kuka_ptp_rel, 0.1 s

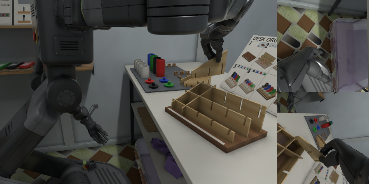R joints 88 84 -81 106 118 -53 -82, 466 -347 963, 50 -1 -87, 8 100 4, 0, tips 15 39 124, 24 54 125, 6 53 125, -10 43 56, -22 42 51. L joints -20 3 4 66 59 -22 49, 218 192 410, 46 -74 -48, -18 -61 77, 96, tips 15 12 123, 21 -106 124, 4 -106 125, -13 -107 122, -28 -104 102. Torso joints 247. Base. Camera -132 -796 1091, 48 81 -34, 86 -51 -1

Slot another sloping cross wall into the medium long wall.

R: PTP_REL {A1 -0.72, A2 3.39, A3 0.28, A4 -1.21, A5 3.64, A6 -2.85, A7 -6.08}
